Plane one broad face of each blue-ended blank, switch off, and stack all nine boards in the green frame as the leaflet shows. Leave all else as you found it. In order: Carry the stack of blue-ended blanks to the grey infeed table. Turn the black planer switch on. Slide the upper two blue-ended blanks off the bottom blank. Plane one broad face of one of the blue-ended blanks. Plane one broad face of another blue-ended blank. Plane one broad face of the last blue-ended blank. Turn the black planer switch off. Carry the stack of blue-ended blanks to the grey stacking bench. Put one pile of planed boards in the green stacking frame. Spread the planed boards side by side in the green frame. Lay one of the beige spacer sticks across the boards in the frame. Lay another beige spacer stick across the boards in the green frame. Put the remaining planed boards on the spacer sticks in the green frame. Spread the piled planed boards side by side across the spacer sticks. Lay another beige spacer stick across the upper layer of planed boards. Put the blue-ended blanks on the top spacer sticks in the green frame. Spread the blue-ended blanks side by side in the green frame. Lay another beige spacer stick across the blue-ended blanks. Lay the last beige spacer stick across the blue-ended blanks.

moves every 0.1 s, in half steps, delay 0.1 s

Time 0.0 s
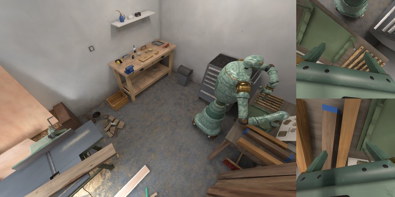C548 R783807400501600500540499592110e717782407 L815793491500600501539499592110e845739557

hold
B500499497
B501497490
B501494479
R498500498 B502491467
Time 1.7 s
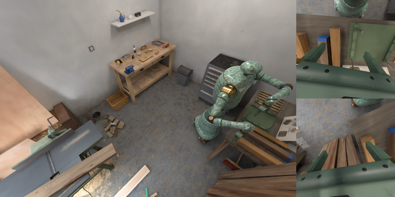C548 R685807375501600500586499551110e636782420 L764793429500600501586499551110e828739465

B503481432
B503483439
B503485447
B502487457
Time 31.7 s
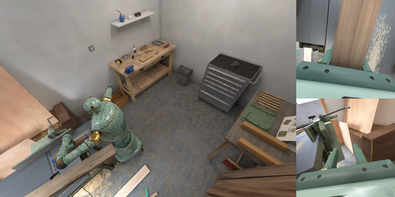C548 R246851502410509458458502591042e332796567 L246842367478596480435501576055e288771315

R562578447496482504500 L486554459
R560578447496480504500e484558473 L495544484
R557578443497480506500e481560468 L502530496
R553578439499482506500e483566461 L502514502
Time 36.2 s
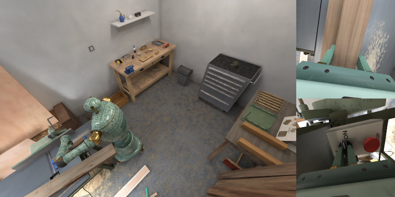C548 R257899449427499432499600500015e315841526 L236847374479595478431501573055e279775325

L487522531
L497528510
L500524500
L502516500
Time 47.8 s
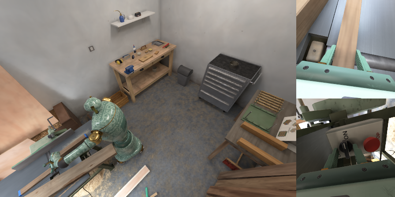C548 R257899450427499432499600499042e315841526 L198854318450573453432501574055e284779319

L478506478
L476506478
L476506476
L478506476
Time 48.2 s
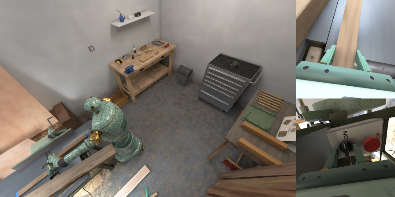C548 R257899450427499432499600499042e315841526 L194854315450573453432501574055e283780320

L478506476
L478506476
L476506476
L476506476
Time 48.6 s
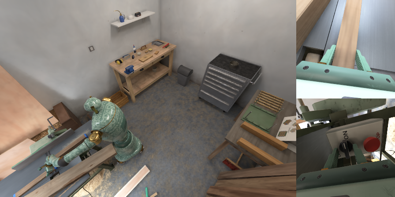C548 R257899450427499432499600499042e315841526 L190854310450573453432501574055e281782323

L476506478
L478506476
L478506476
L476506476
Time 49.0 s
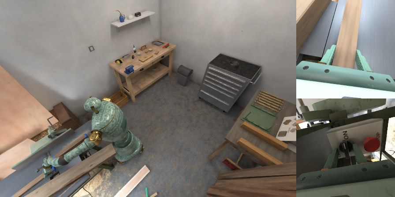C548 R257899450427499432499600499042e315841526 L186854307450572453432500573055e280784325

L476506476
L478506480
L482506481
L487506487
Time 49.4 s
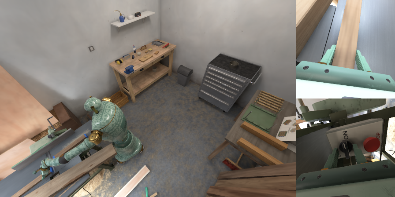C548 R257899450427499432499600499042e315841526 L182854304450573453432501574055e277787329

hold
L496506496498500502500
L498506498
hold
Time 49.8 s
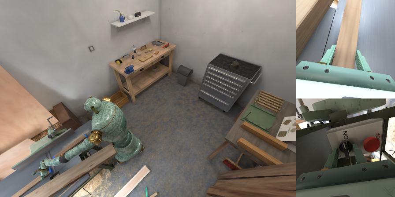C548 R257899450427499432499600499042e315841526 L181854302450572453432501573055e276788331

hold
hold
hold
hold
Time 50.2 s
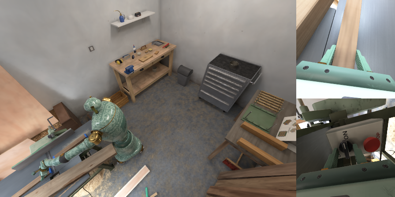C548 R257899449427499432499600499042e315841526 L181854302450572453432501573055e276788331

hold
hold
hold
L503488506
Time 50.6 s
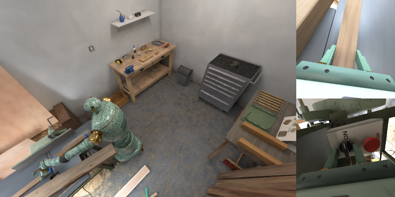C548 R257899449427499432499600499042e315841526 L181854302449572453432501573055e276788331

L509468515
L521440536500500500500e519438464
L535426559
L545432580
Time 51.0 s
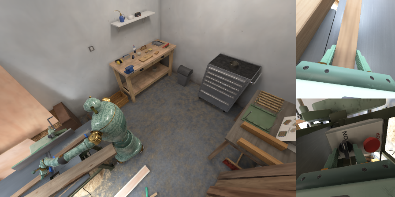C548 R257899449427499432499600500042e315841526 L183849305450573453432501573055e278782327

L548450592
L549464598
L549470602
L549478602
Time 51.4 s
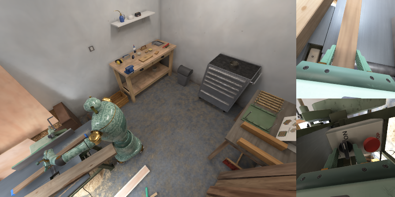C548 R257899449427499432499600499042e315841526 L194839325451573452431501573055e282771322

L549486602e488476519
L549492604e480478530
L547494606e477482536
L547496604e474486542
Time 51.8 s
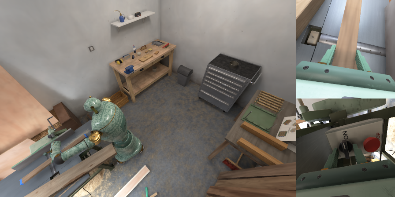C548 R257899449427499432499600500042e315841526 L203837343451573452431501572055e280767325

L549498604e472486549
L549498604e469486559
L549496604e469486565
L549498604e470488571
